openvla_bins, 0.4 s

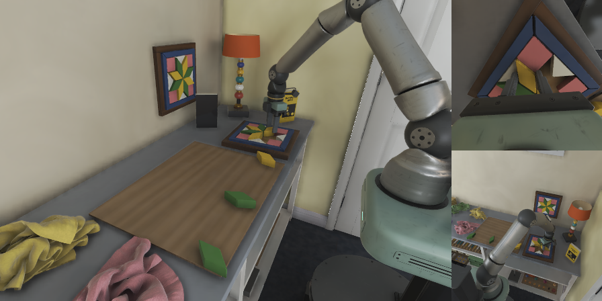R 196 -97 1078, -3 89 46, 37 44 -82, 39. Base. Camera 446, 3 -89 -46

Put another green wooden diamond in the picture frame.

125 117 110 128 130 129 90 128 128 128
